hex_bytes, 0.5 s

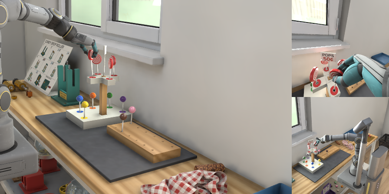R -213 231 1472, 18 80 57, 96 -3 -27, 9, tips 13 26 104, 18 47 105, 3 48 105. Base. Camera 546, 1 26 96, 100 -5 0

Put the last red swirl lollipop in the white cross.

7DD82582F830804823FFF800800800800800800800800800800800800
